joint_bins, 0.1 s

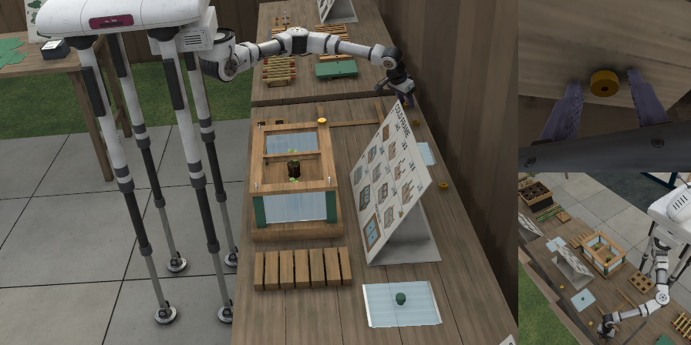R joints -48 85 96 74 111 72 119, 910 146 16, 31 17 -94, -50 87 -1, 46. Torso joints 608. Base. Camera 519 -1766 1058, -9 82 -56, 99 3 -11

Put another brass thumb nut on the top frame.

128 128 128 128 128 128 128 13 128 128 128 128
